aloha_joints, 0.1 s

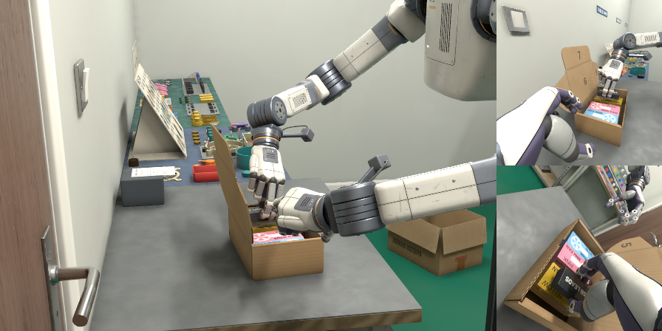R joints 43 32 -67 95 70 -52 -54, 495 -30 80, 26 3 -97, -13 99 0, 29, tips 15 25 124, 24 69 125, 6 70 125, -10 42 56, -22 42 51. L joints 12 63 -35 95 135 -45 -54, 449 237 147, -15 -65 -74, -75 57 -34, 62, tips 15 -8 124, 24 -86 126, 7 -86 125, -10 -40 67, -21 -39 60. Torso joints 810. Base. Camera 644 1303 582, -8 -95 -28, -100 9 -2
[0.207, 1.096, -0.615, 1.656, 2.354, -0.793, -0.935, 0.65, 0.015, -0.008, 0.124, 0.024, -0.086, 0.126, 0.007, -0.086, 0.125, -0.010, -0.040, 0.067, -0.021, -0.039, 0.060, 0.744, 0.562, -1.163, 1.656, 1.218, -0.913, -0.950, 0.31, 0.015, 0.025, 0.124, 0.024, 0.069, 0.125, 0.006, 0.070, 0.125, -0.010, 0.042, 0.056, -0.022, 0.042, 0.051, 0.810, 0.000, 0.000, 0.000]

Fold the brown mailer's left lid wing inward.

[0.028, 1.017, -0.472, 1.605, 2.550, -0.752, -1.055, 0.72, 0.015, -0.003, 0.124, 0.024, -0.090, 0.126, 0.007, -0.090, 0.125, -0.010, -0.040, 0.067, -0.021, -0.039, 0.060, 0.727, 0.556, -1.168, 1.633, 1.211, -0.889, -0.966, 0.16, 0.016, 0.036, 0.122, 0.023, 0.063, 0.124, 0.006, 0.066, 0.124, -0.011, 0.043, 0.056, -0.021, 0.041, 0.052, 0.810, 0.000, 0.000, 0.000]
